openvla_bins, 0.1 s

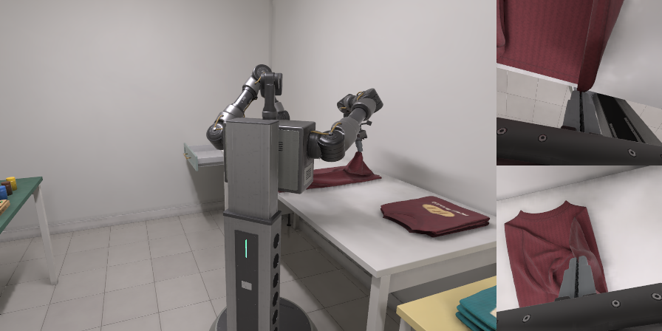R 635 -91 1855, 33 87 38, 38 24 -89, 2. L 170 44 1694, 2 96 27, 38 24 -89, 2. Base. Camera 1440, -1 -96 -27

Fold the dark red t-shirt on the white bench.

134 130 121 128 131 129 0 131 128 127 128 131 129 1 128 128 131
